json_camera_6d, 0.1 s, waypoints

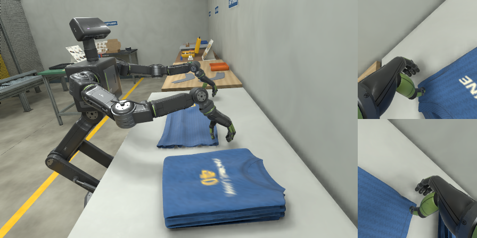R 185 79 919, 1 91 42, 100 1 -5, 48, tips 14 16 124, 21 78 125, 4 78 125, -13 79 122, -28 81 109. L 213 -172 1469, 0 91 42, -100 -2 4, 48, tips 15 -15 124, 21 -78 125, 4 -78 125, -13 -79 122, -28 -81 110. Base. Camera 503, -8 -91 -41
{"right": {"position": [0.185, 0.079, 0.919], "rotation": [0.051, -0.416, 0.908, 0.999, 0.014, -0.049], "gripper": 0.048, "thumb": [0.014, 0.016, 0.124], "index": [0.021, 0.078, 0.125], "middle": [0.004, 0.078, 0.125], "ring": [-0.013, 0.079, 0.122], "little": [-0.028, 0.081, 0.109]}, "left": {"position": [0.213, -0.172, 1.469], "rotation": [-0.044, 0.423, -0.905, -0.999, -0.019, 0.040], "gripper": 0.048, "thumb": [0.015, -0.015, 0.124], "index": [0.021, -0.078, 0.125], "middle": [0.004, -0.078, 0.125], "ring": [-0.013, -0.079, 0.122], "little": [-0.028, -0.081, 0.110]}, "base": [0.000, 0.000, 0.000]}

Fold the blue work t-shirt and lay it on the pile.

{"right": {"position": [0.184, 0.069, 0.915], "rotation": [0.052, -0.413, 0.909, 0.998, 0.000, -0.057], "gripper": 0.055, "thumb": [0.015, 0.011, 0.124], "index": [0.021, 0.082, 0.125], "middle": [0.004, 0.082, 0.125], "ring": [-0.013, 0.083, 0.122], "little": [-0.027, 0.084, 0.109]}, "left": {"position": [0.212, -0.181, 1.466], "rotation": [-0.043, 0.421, -0.906, -0.999, -0.003, 0.046], "gripper": 0.054, "thumb": [0.015, -0.012, 0.124], "index": [0.021, -0.082, 0.125], "middle": [0.004, -0.082, 0.125], "ring": [-0.013, -0.082, 0.122], "little": [-0.028, -0.084, 0.110]}, "base": [0.000, 0.000, 0.000]}
